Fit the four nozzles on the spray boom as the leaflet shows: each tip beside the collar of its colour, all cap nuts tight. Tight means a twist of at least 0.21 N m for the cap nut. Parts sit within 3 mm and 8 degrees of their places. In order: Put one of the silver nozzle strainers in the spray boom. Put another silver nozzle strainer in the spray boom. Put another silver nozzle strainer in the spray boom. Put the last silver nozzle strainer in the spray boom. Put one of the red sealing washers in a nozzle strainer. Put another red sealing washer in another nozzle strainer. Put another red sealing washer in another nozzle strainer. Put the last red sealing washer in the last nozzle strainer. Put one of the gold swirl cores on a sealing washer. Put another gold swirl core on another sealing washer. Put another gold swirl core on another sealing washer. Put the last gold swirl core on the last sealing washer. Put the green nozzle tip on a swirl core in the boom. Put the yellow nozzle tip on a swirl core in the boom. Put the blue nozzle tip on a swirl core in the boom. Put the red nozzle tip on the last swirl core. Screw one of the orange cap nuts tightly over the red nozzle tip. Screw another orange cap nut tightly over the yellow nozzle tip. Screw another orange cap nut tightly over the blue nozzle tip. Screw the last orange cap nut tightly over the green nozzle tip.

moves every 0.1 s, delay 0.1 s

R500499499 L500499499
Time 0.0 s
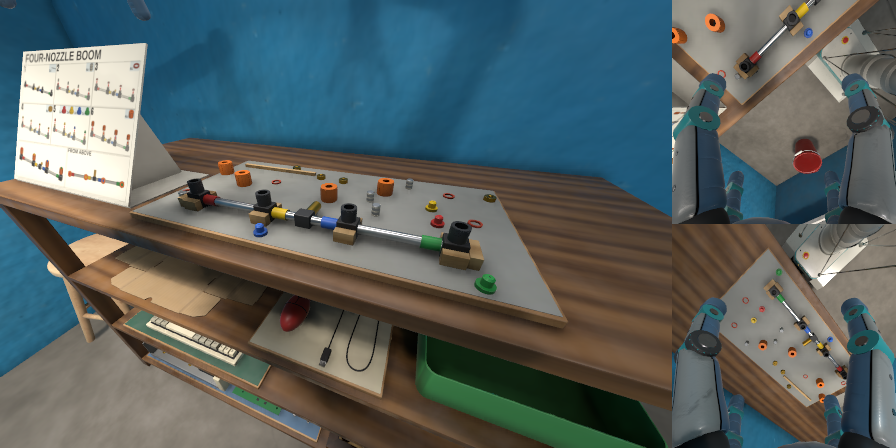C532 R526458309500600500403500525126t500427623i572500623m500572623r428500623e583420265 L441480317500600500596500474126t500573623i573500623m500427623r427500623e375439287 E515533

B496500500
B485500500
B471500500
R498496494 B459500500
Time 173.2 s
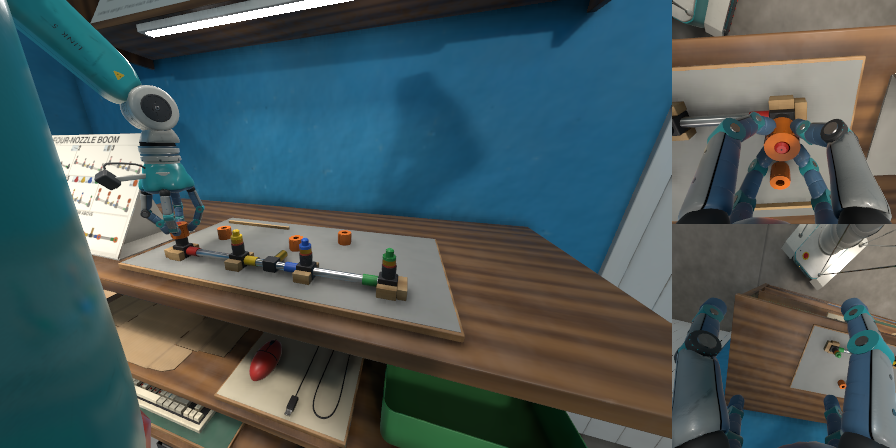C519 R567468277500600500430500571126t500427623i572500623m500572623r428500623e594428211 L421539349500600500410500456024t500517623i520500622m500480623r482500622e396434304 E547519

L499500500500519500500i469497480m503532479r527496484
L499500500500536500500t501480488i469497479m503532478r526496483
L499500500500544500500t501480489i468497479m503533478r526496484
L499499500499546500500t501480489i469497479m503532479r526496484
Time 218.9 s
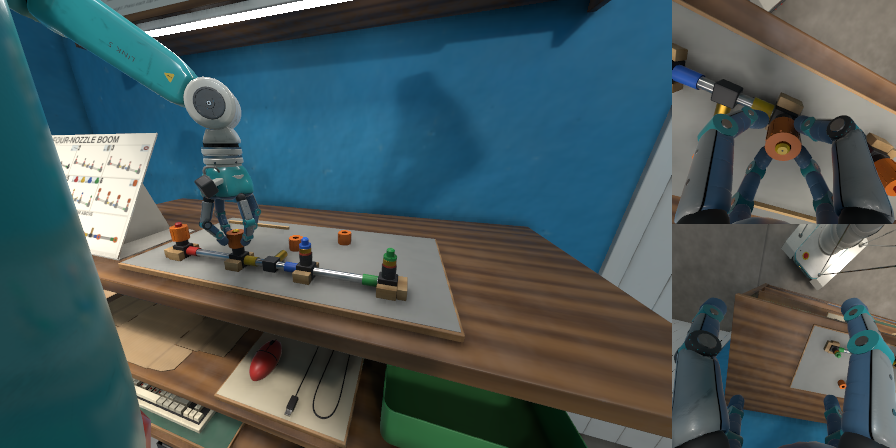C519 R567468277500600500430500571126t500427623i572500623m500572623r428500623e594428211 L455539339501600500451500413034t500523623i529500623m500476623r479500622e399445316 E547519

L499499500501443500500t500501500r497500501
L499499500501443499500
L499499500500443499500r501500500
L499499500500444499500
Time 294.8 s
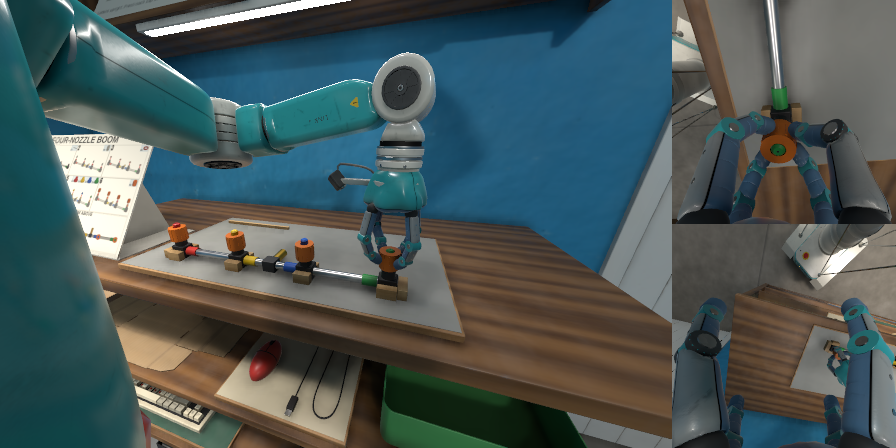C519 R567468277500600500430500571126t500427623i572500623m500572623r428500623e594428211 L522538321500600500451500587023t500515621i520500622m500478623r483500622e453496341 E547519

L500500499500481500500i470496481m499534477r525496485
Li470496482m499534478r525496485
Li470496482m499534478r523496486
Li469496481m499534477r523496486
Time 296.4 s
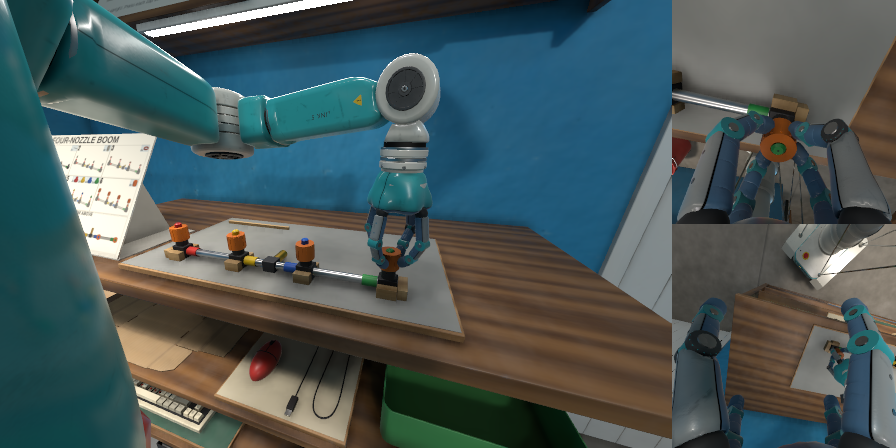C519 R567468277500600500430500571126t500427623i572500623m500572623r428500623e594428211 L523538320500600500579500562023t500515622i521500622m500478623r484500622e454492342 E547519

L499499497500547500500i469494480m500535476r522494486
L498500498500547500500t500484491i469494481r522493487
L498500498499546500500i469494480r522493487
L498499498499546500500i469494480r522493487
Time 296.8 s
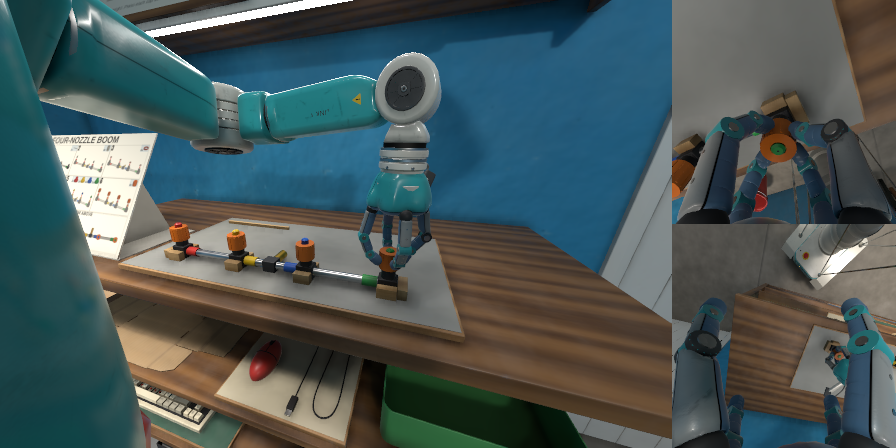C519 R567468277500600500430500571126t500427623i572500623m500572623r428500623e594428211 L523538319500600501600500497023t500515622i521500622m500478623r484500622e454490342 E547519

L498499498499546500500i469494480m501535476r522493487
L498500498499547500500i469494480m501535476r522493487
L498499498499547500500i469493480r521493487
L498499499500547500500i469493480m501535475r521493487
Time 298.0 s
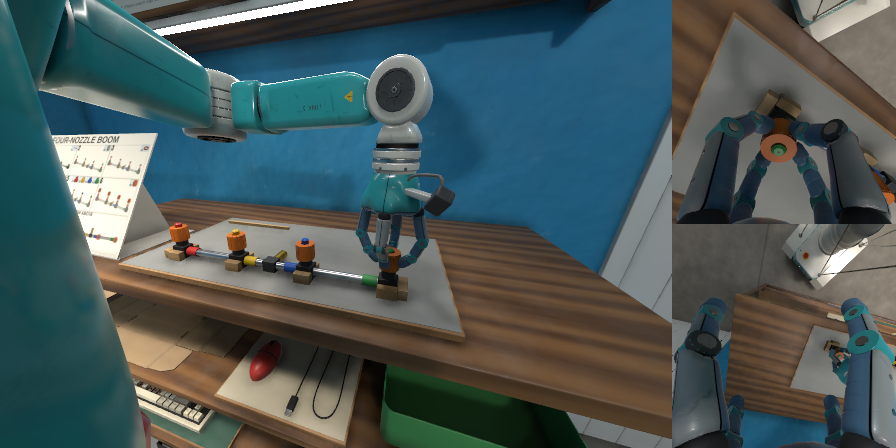C519 R567468277500600500430500571126t500427623i572500623m500572623r428500623e594428211 L521539320501600500449501414023t500515622i521500622m500478623r484500622e452486343 E547519

L499500500499546501500t500485492i469492480m501535475r521492487
L500500500499546501500i469492480m501535475r521492487
L500500500500547501500i469492481m502535475r521492488
L500500500500540501500t500486492i469492481m502535475r521492488
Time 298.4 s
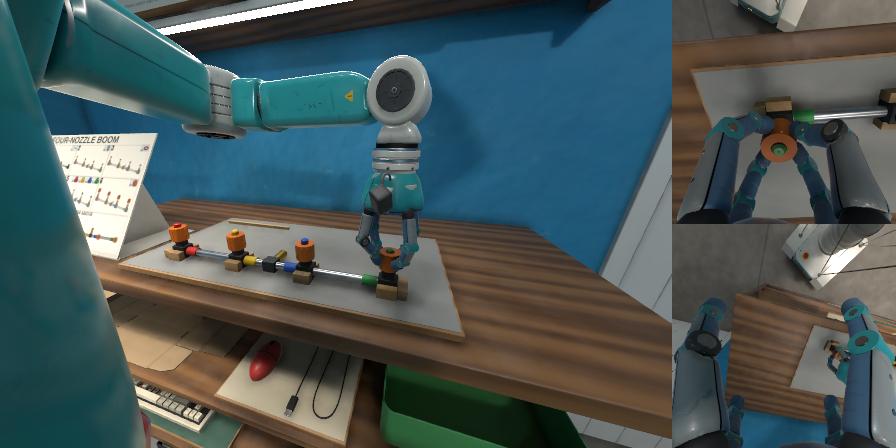C519 R567468277500600500430500571126t500427623i572500623m500572623r428500623e594428211 L521539320500600500406500466023t500515622i521500622m500479623r484500622e451484343 E547519

L500499500500526500500i469492481m502535475r521492488
L499499499500513500500i469491480m502535475r521492488
Li469491480m502535475r521492488
Li469491480m502535475r521492488
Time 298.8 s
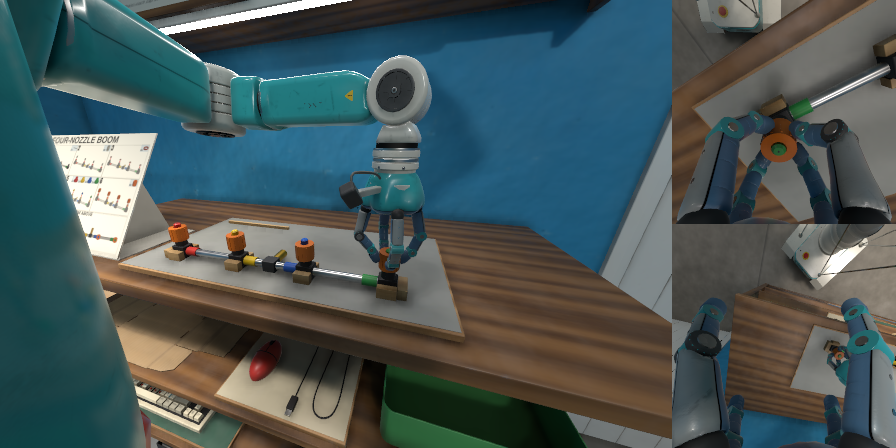C519 R567468277500600500430500571126t500427623i572500623m500572623r428500623e594428211 L521539321501600500400501499023t500515622i521500622m500479623r484500622e451484343 E547519

Li469491481m502535475r521492488
Li469491481m502535475r521492488
Lt500492496i481495490m501522488r512497494
L500499499t500499500i498499500m500502500r501500500
L501499498500498500500t500501500i501500500m500499500r499500500
L502499498t500503500i502500500m500498500r498500500
L502499498500488500500t500504500i503500500m500497500r497500500
L502499498500466500500t500506500i505500500m500496500r494500500
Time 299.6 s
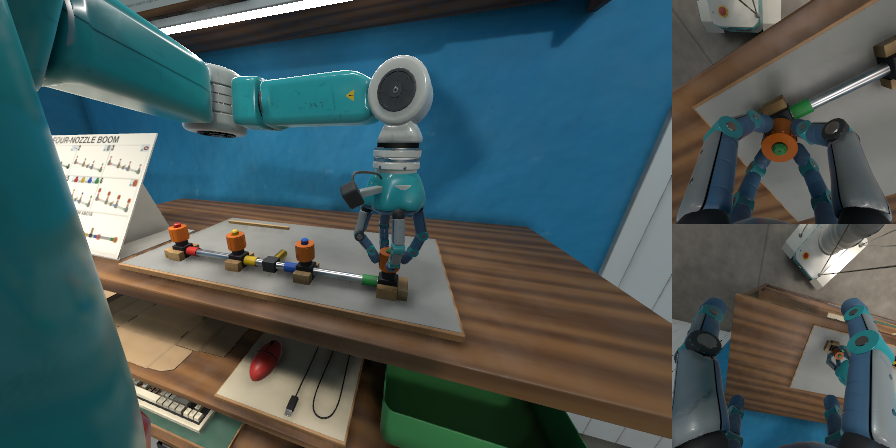C519 R567468277500600500430500571126t500427623i572500623m500572623r428500623e594428211 L521539320500600500400500498028t500518623i523500623m500476623r482500623e452484343 E547519

L501499499501450500500t500507500r493500500
L500499499501444500500t500506500i501500500m500499500r493500500
L499498500500444499500t500503500r496500500
L499498500500443499500r499500500
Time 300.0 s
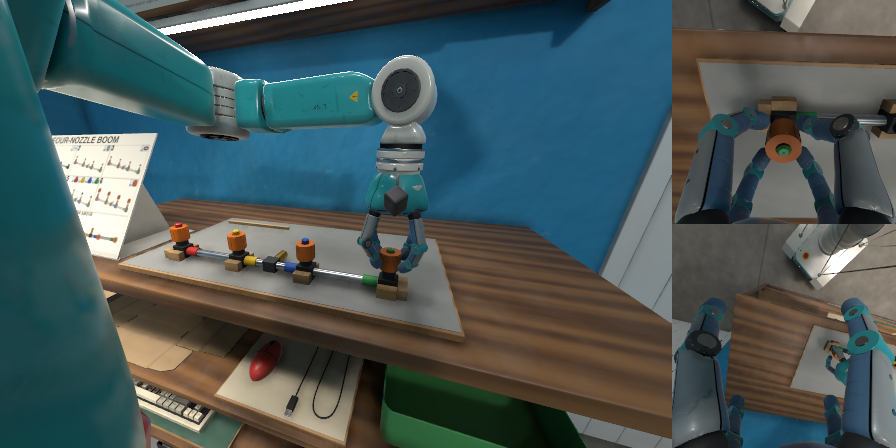C519 R567468277500600500430500571126t500427623i572500623m500572623r428500623e594428211 L522539320500600500421500439039t500525623i527500623m500473623r475500623e453485343 E547519

L499499500500444500500
L500499499500444500500
L500499499501444500500
L499499499501443500500
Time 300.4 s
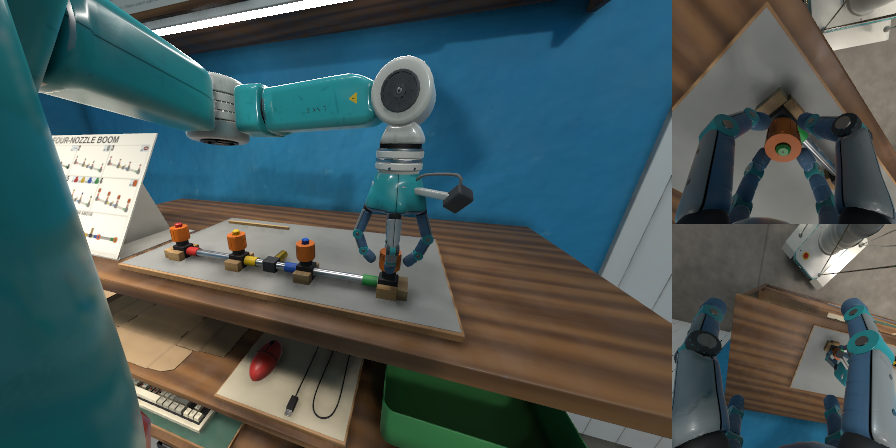C519 R567468277500600500430500571126t500427623i572500623m500572623r428500623e594428211 L522539320500600500492500400039t500526623i526500623m500473623r474500623e453487343 E547519

L499499499501444499500
L499498500501444499500
L499498500500444499500
L500499499500444500500
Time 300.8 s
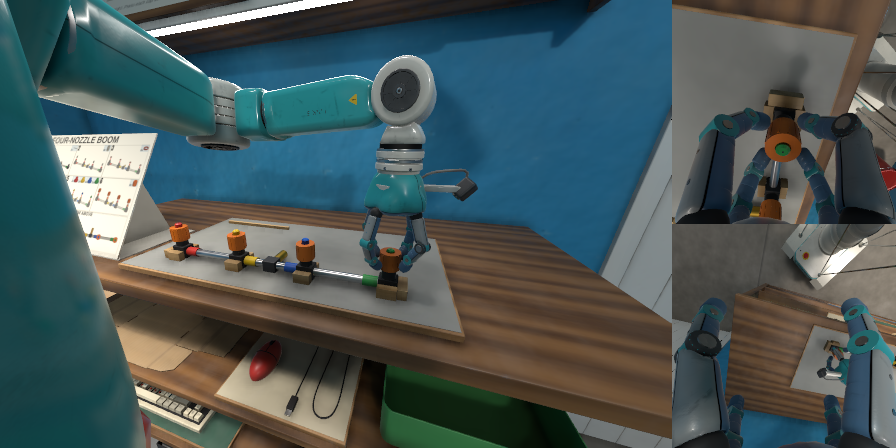C519 R567468277500600500430500571126t500427623i572500623m500572623r428500623e594428211 L522539320500600500568500427039t500526623i526500623m500473623r474500623e453489343 E547519

L500499499500443500500
L500498499501444500500
L499499499501444500500
L499499499501444499500
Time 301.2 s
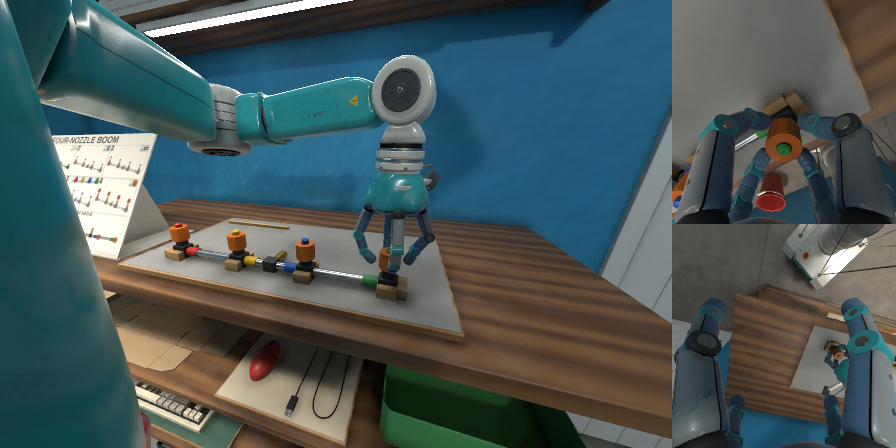C519 R567468277500600500430500571126t500427623i572500623m500572623r428500623e594428211 L522539320500600500600500502039t500526623i526500623m500473623r474500623e453491342 E547519

L499499500501443499500
L499499500500443500500
L500498499500444500500
L500498499501444499500e501502499
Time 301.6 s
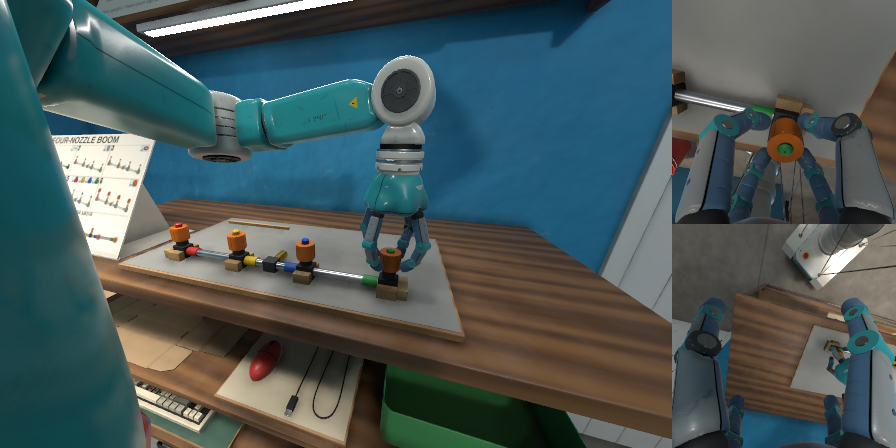C519 R567468277500600500430500571126t500427623i572500623m500572623r428500623e594428211 L522539320500600500565500576039t500526623i526500623m500473623r474500623e453494342 E547519

L499499499501444499500
L499499499500444500500
L500499499500444500500
L500498500501443500500
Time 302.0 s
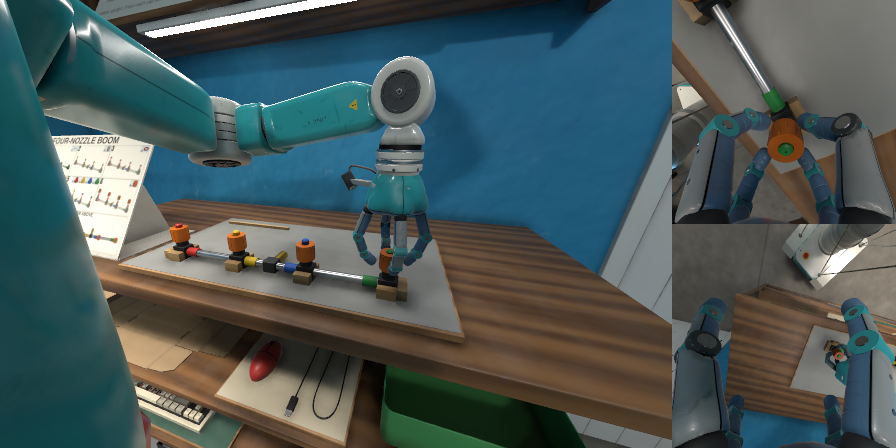C519 R566471277500600500431500573126t500427623i572500623m500572623r428500623e592431210 L522542321500600500491500600039t500526623i526500623m500473623r474500623e454498343 E547519

L499499500501454500500
L499499499500476499500
hold
hold
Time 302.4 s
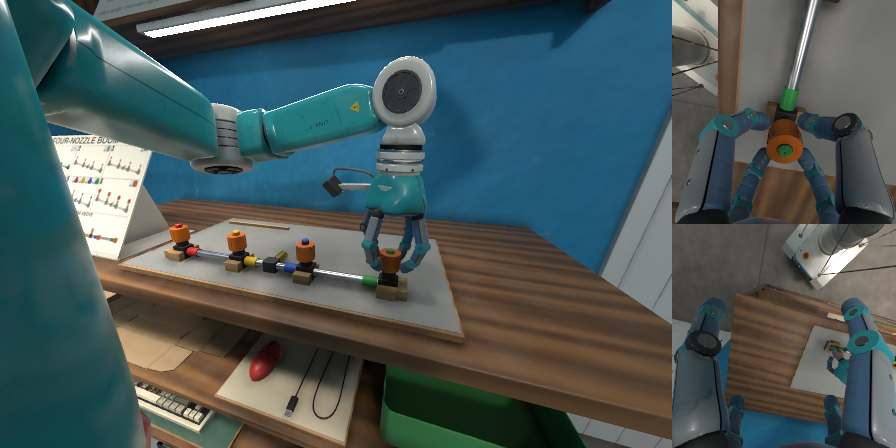C519 R566471276500600500431500573126t500427623i572500623m500572623r428500623e592431210 L522542321500600500434500575039t500526623i526500623m500473623r474500623e454501343 E547519

Lt500498501i498500501m500504500r503500501
L500498500500501500500t500496501i496500501m500505500r504500501
Lt500496500m500505500r505500500
L499499499500502500500t500494500i494500500m500506500r506500500
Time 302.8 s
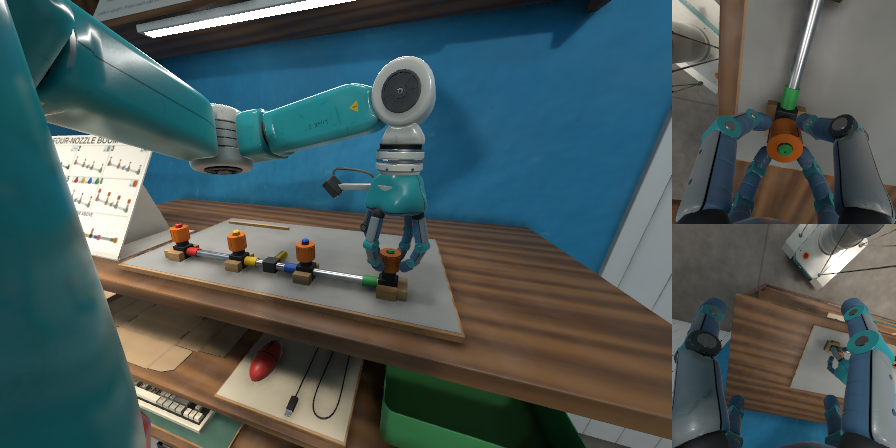C519 R566471276500600500431500573126t500427623i572500623m500572623r428500623e592431210 L522542321500600500434500575034t500524624i524500624m500477623r476500624e454501343 E547519

L499499499500504500500t500494500i494500500m500506500r506500500
L499499499500519500500t500495500i494500500m500506500r501500500
L499499499500536501500t500500499m500501499
L499500499500544501500t500490495i487500493m500514493r514500493
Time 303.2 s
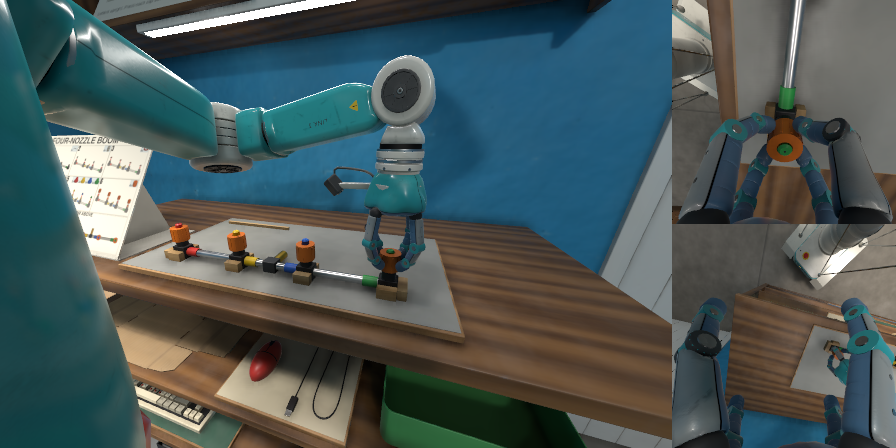C519 R566471276500600500431500573126t500427623i572500623m500572623r428500623e592431210 L522542321500600500450500587027t500520624i520500624m500480624r478500624e454500343 E547519

L500500500500546500500t500482490i477500486m500524486r526500486
L500499500499547500500i477500486r526500486
L500498499500547500500r524500487
L500499499500546500500
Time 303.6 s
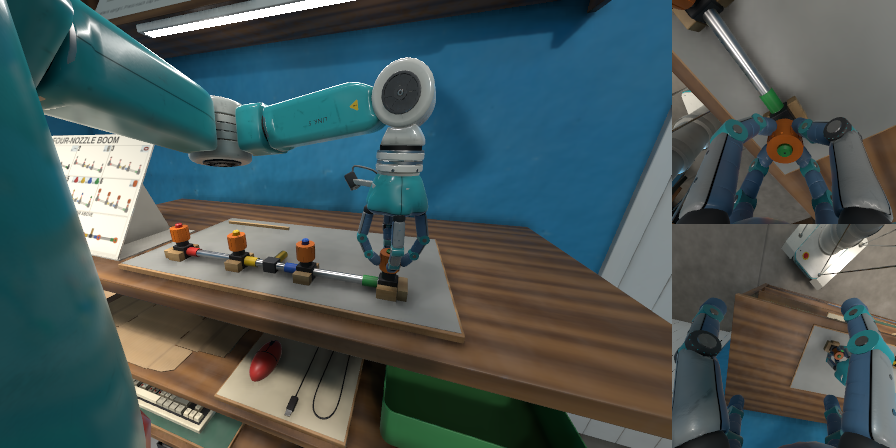C519 R566471277500600500431500573126t500427623i572500623m500572623r428500623e592431210 L522542321500600500516500599025t500519623i518500623m500481623r480500623e454498343 E547519

L499499499500547500500
L499499499499547500500t500482491i476500486m500525486r526500486
L500500499500547501500
L500500499500546501500t500481490i475500485m500525485r526500485
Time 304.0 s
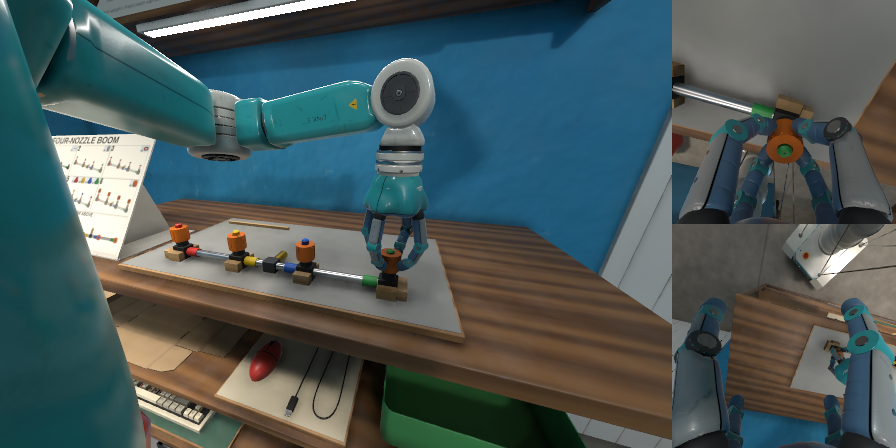C519 R566471277500600500431500573126t500427623i572500623m500572623r428500623e592431210 L522542321500600500575500566024t500519623i518500623m500481623r480500623e453496344 E547519

L499500499500547500500t500480489i472500483m500528483r529500483
L499500499499547500500t500478487i470500480m500531480r531500480
L499500499499547501500
L499500499500547501500
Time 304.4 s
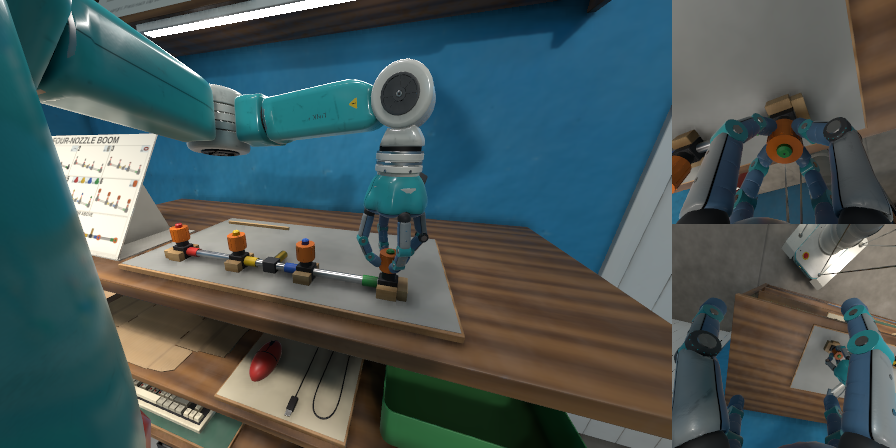C519 R566471277500600500431500573126t500427623i572500623m500572623r428500623e592431210 L522542321500600500600500503024t500519623i518500623m500482623r481500623e453494344 E547519

L499500498500547500500
L499500499499546500500
L499500499499546500500
L499500499500546501500
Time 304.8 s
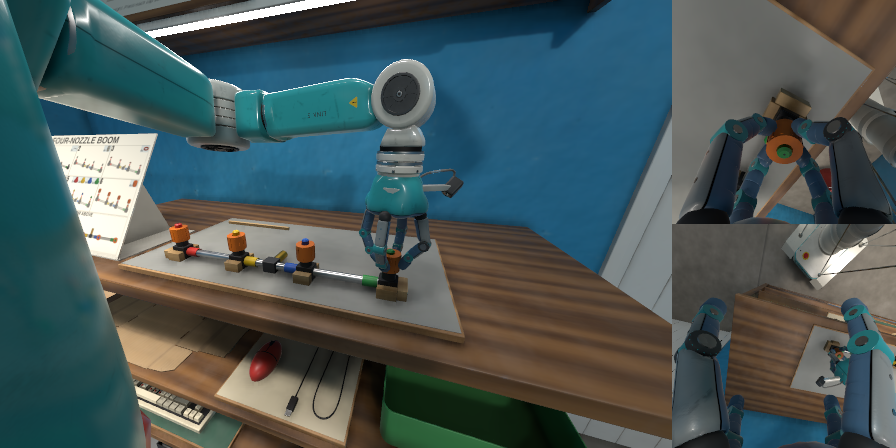C519 R566471276500600500431500573126t500427623i572500623m500572623r428500623e592431210 L522542321500600500579500438024t500519623i518500623m500481623r481500623e453492345 E547519

L498500499500547501500
L498500499500547500500
L498500499500547500500
L498500499500547501500
